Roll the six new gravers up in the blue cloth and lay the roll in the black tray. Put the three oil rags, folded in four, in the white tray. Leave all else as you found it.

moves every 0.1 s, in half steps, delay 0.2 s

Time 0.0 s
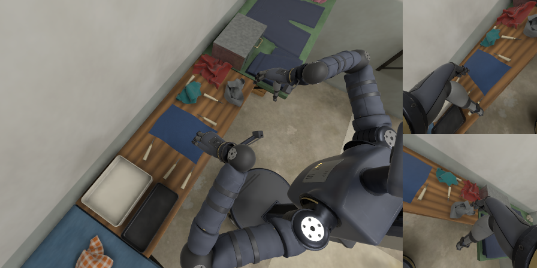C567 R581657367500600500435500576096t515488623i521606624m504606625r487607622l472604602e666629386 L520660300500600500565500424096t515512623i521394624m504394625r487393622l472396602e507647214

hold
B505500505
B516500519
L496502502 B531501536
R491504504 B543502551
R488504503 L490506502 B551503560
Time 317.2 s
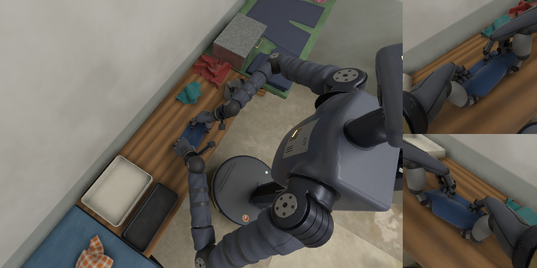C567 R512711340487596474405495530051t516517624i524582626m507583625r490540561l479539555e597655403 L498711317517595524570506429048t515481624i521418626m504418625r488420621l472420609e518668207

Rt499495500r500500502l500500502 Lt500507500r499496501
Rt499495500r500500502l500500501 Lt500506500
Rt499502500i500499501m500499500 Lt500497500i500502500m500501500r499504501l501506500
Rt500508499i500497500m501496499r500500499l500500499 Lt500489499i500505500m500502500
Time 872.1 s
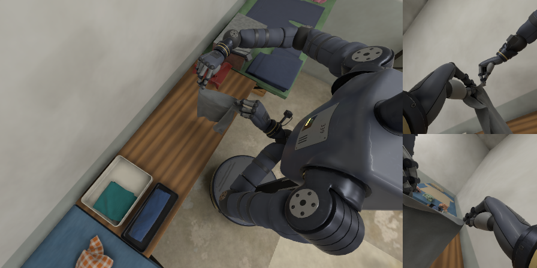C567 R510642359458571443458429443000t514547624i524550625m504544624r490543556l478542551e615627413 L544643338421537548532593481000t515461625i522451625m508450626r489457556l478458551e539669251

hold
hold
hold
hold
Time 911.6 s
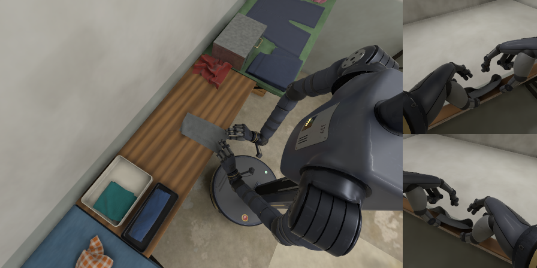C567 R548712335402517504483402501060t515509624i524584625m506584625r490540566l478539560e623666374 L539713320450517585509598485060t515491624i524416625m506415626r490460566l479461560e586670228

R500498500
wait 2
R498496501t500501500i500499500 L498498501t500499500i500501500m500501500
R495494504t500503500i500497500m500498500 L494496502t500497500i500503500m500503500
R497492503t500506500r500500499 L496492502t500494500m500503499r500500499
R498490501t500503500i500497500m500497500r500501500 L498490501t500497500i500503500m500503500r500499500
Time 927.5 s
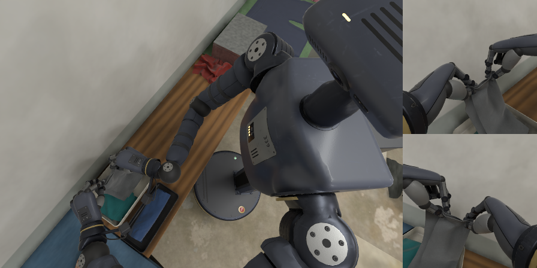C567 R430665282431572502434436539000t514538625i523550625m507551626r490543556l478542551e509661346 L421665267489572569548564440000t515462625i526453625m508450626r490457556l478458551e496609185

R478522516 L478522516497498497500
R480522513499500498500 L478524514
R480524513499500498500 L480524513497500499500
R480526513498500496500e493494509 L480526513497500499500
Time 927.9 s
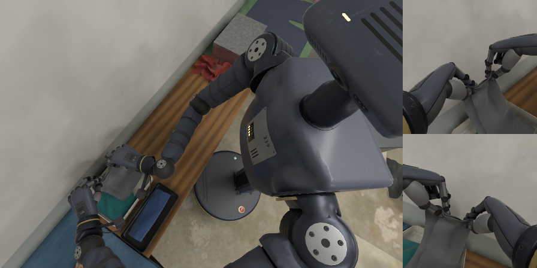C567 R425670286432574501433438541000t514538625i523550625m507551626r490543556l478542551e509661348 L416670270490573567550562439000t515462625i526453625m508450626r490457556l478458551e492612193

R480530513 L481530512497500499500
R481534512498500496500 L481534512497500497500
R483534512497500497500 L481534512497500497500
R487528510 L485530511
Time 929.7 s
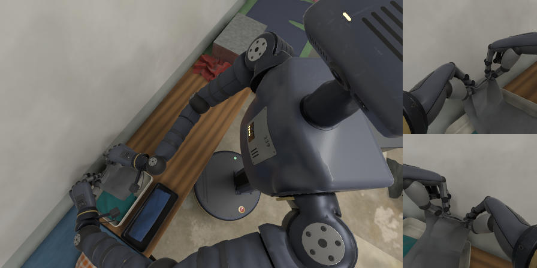C567 R420683289435576499431441542000t514538625i523550625m507551626r490543556l478542551e509661349 L410682273492576564551558437000t515462625i526453625m508450626r490457556l478458551e488620206

R523516488 L522516486
R519518489499500498500 L519518489497500499500
R518520490497500497500 L519520489
R518522490 L518522490499500498500
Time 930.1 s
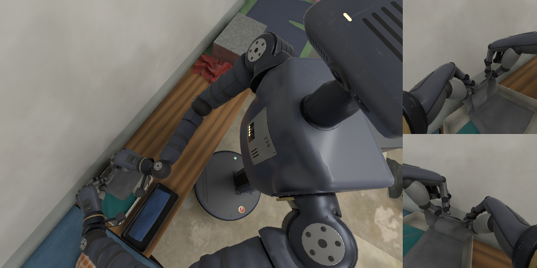C567 R425686286436577499430442542000t514538625i523550625m507551626r490543556l478542551e512663347 L415686270493577563552557436000t515462625i526453625m508450626r490457556l478458551e490621201

R515522489499500498500e505502496 L515522489499500498500
R515522489 L515522489
R514522492499500498500 L516522491497500499500
R515526494 L514524492
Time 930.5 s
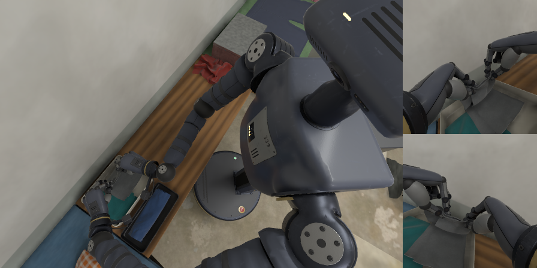C567 R428691283437578498429444543000t514538625i523550625m507551626r490543556l478542551e514663345 L419691268494578562552556436000t515462625i526453625m508450626r490457556l478458551e492623199

R514526492499500498500 L512524493499500498500
R512526493 L511526495499500498500
R510528493 L510528493
R509530496 L510530493
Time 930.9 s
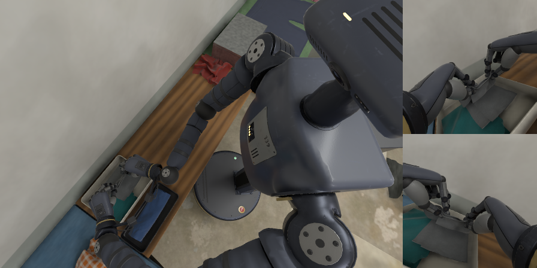C567 R431696282438579498428445543000t514538625i523550625m507551626r490543556l478542551e516665344 L422696266494579562553555435000t515462625i526453625m508450626r490457556l478458551e494626199

R507528497 L508528494
R507522497 L507522497
L504512498
R502504499
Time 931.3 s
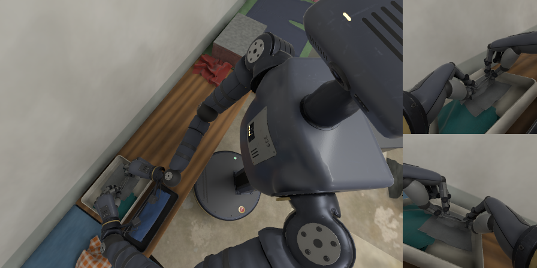C567 R433703281438579498428445543000t514538625i523550625m507551626r490543556l478542551e518665342 L424702264495579561553554435000t515462625i526453625m508450626r490457556l478458551e495630201

R500500500
hold
hold
hold
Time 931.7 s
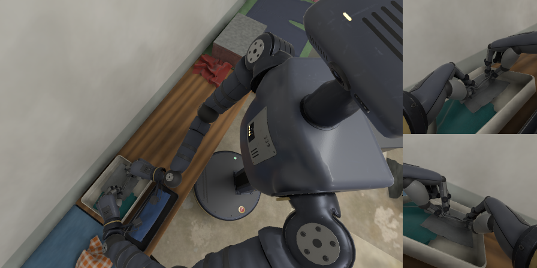C567 R434703280438579498428445543000t514538625i523550625m507551626r490543556l478542551e518665342 L424704264495579561553554435000t515462625i526453625m508450626r490457556l478458551e495630201

R498500501
hold
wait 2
R507498497 L507500497e498492494
R512498493i497487495m498488494r499500500 L512500493e501490487
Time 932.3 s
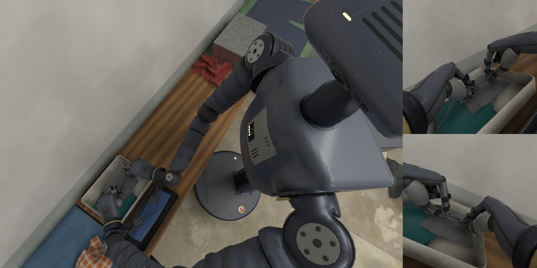C567 R434703280438579498428445544000t514538625i523550625m507551626r490543556l478542551e518665341 L424703264495579561553554435000t515462625i526453625m508450626r490457556l478458551e495630201

R510500493t503520492i499492496m498492495r499499502l500499501 L508500494t502480493i496506498m497508495r500501502l500501501
Rt501510497i500499499m499498498r500498507l501498505 L506500498t501490496i497500499m498502497r500502506l500501503
R502500499t501497498i500509500m499508499r500498506l501497506 Lt500503499i498489501m499491499r500501506l501502506
Rt500495499i500513501m500509499l501498506 Lt501505499i498487501m499490499r500502508
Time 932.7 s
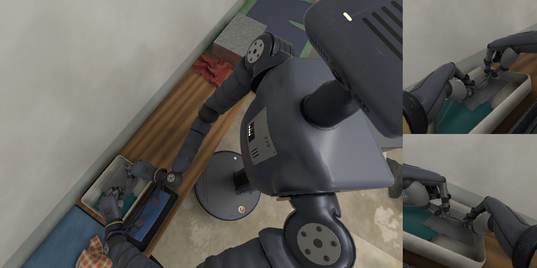C567 R435703279438579498428445543000t515539625i524550625m506552626r490541558l478541553e519666341 L426704263494579561553554435000t514462625i525452625m507449626r490458558l478459552e495629199

Rt500493499i500510499m500508499r500500502l500499504 L500498500i499487500m499490500
Rt500496500i500504499m500504500r500500502l500500502 Li500493499m499496500l500500502
Ri500499500m500500501r500500502l500500502 Lt500501500i500499499l500500502
Rt500498501i500501501m500502501r500500502 Lt500502500i500499500m500499500
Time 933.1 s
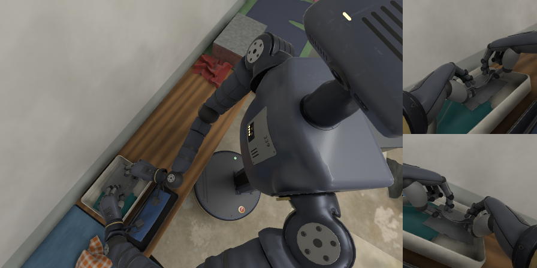C567 R435703279438579498428445543013t515533624i524562625m506561625r490540563l479539559e519666341 L426703263495579561553554435013t515467624i524438625m506439625r490460566l479461557e495629199

R503500501r500500502
Rt500496500i500504500m500504500 L502500499t500505500i500496500m500496500l500500501
R504498498m500503500 L504498498i500497500
R507494495 L507494497t500504500i500496500m500496500
R512486493t500496500i500504500m500504500 L512486493t500504500i500496500m500496500
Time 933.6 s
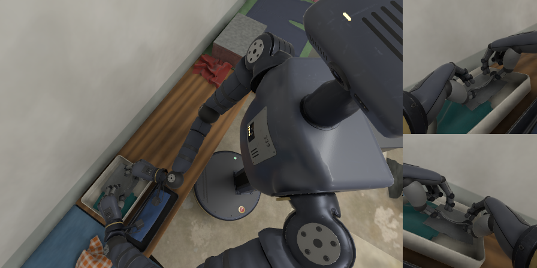C567 R436703279438579498428445543019t515530625i524564626m506564626r490540566l478539560e519666341 L426703263495579561553554435019t515470624i524436625m506436625r490460566l478461559e495629199

R518480490e499500503 L517480488t500504500i500496500m500496500
R518476490t500496500i500504500m500504500 L518474490
R512470493t500497500i500503500m500503500 L514470492t500503500i500497500m500497500
R510468493t500497500 L510466493
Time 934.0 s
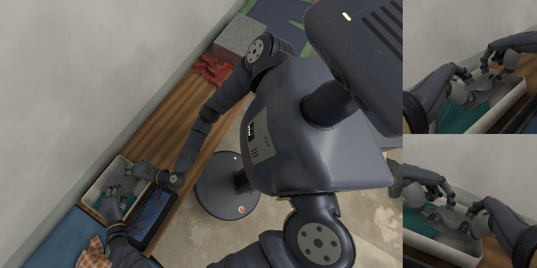C567 R439700277438579498428445543027t515526624i524568626m506568626r490540566l478539560e519666341 L429700261494579561553554435028t515475624i524432625m506431625r490460566l478461560e497625192

R508466494t500497500i500502500m500502500 L508466494t500502500i500498500m500498500
R507464495 L509464496t500502500
R507462495i500502500m500502500 L507462495t500502500i500499500m500499500
R507460495t501499500 L507460495i500499500
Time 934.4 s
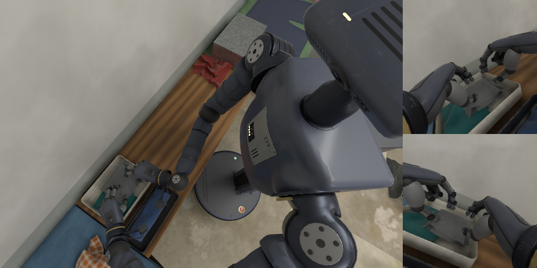C567 R441693276438579498428445543033t514523624i524571626m507571626r490540566l478539560e520666341 L431693260494579561553554435033t515477624i524429625m506429625r490460566l478461560e499619185

R509458496t501498500i500502500m500502500e492496501 L509458496t500502500i500498500m500498500
R509458496i500501500 L509458496t500501500i500499500
R507458497t500498500i500501500 L507458495t500501500i500499500
R505460496 L506460498t500501500
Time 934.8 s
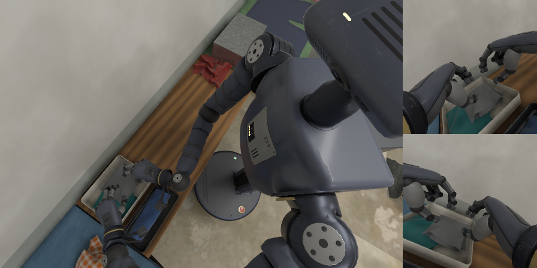C567 R443684275438579498428445543037t515521624i524573626m507573626r490540566l478539560e519666341 L433684259494579561553554435037t515479624i524427625m506427625r490460566l478461560e501613180

R505464496t500499500i500501500m500501500 L506466498t500502500i500499500m500499500
R503472497 L506474498i500499500
R502482499 L503480497t500501500
R502490499 L500490500
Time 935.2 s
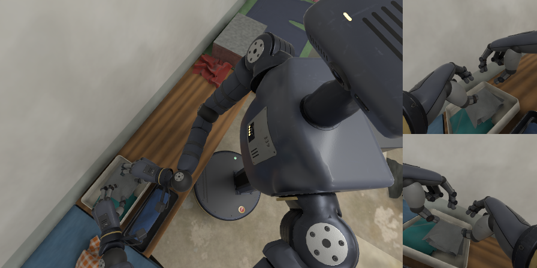C567 R444675274439579498428445543039t515520624i524574626m507574626r490540566l478539560e518665340 L434675258494579561553554435039t515480624i524426625m506426625r490460566l478461560e503607177

hold
L500500500
hold
B500500499
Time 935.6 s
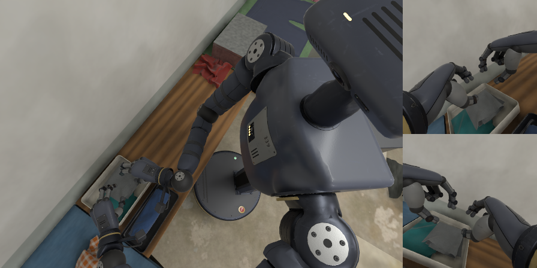C567 R444673274438579498428445543039t515520624i524574626m507574626r490540566l478539560e518665340 L435674258495579561553554435040t515481624i524426625m506426625r490460566l478461560e503607176

B497500493
B492500481
B487500470
R502498506 L503496507 B482501460
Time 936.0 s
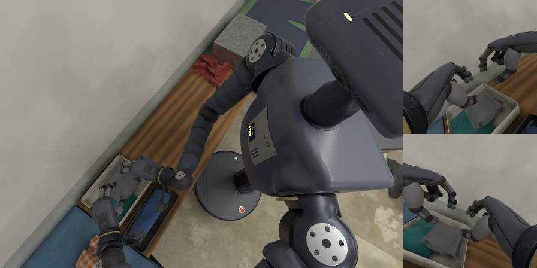C567 R445674278439579500430445546039t515520624i524574626m507574626r490540566l478539560e521665342 L435674262497579562551554433040t515481624i524426625m506426625r490460566l478461560e501607179

B477501451
R503498503 B473501446
B471501441
L502500499 B470501436
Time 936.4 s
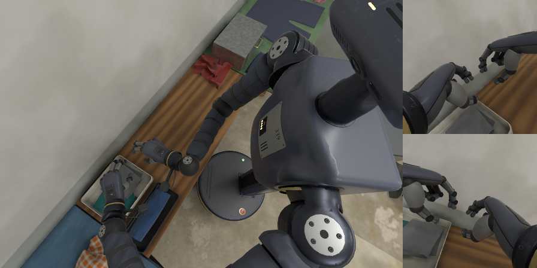C567 R455673301439579510439445557039t515520624i524574626m507574626r490540566l478539560e540665350 L442674287507579561539554425040t515481624i524426625m506426625r490460566l478461560e493607193

B469501434
R501500502 B470501434
B472501437
B475501444
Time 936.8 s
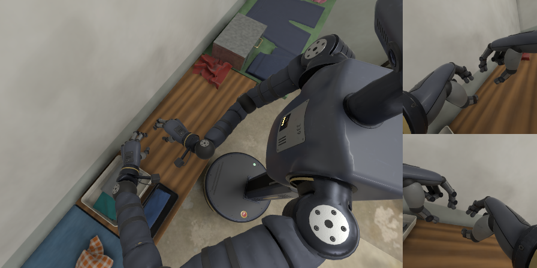C567 R474673325443579523452445569039t515520624i524574626m507574626r490540566l478539560e568665355 L459674315520579558522554419040t515481624i524426625m506426625r490460566l478461560e487607212

L499500498 B479500453
R497502497 B484500463
L497500497 B489500473
B495500485
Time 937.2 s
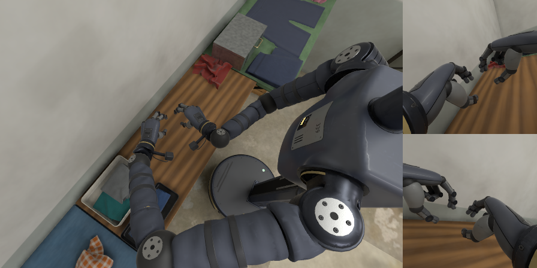C567 R492673340447579532464445576039t515520624i524574626m507574626r490540566l478539560e588665355 L475673332529579554508554416040t515481624i524426625m506426625r490460566l478461560e486607226

R497500499 L497502497 B499500490
B500500482
B500500467
R502500504 L504498505 B501500453
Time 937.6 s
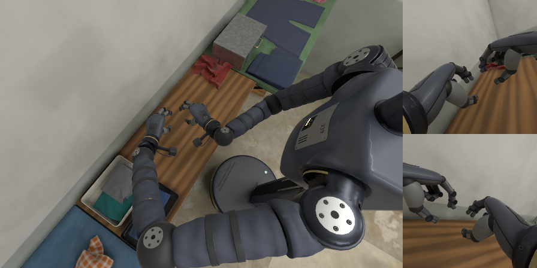C567 R494673343448579534467445577039t515520624i524574626m507574626r490540566l478539560e592665355 L477674335531579553505554416040t515481624i524426625m506426625r490460566l478461560e485607230

L505498507 B501500442
R502500506 L502500506 B500500435
B500500431
B500500431
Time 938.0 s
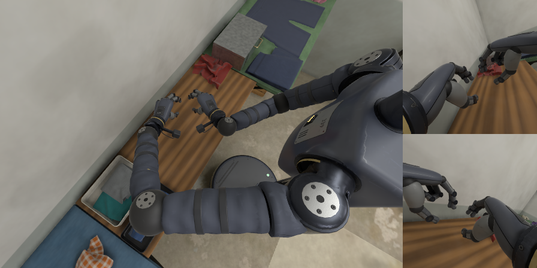C567 R506674363455579542480445581039t515520624i524574626m507574626r490540566l478539560e604665357 L488674358540579547491554417040t515481624i524426625m506426625r490460566l478461560e478607252

B500500435
B501500443
B501500453
B500500465
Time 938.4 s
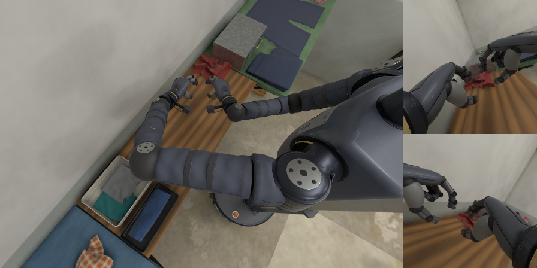C567 R524673382464579550497445584039t515520624i524574626m507574626r490540566l478539560e619665357 L506673381548579538475554420040t515481624i524426625m506426625r490460566l478461560e475607278

R498500496 B500500481
L498498496
L496498495
R497500499 L497500497
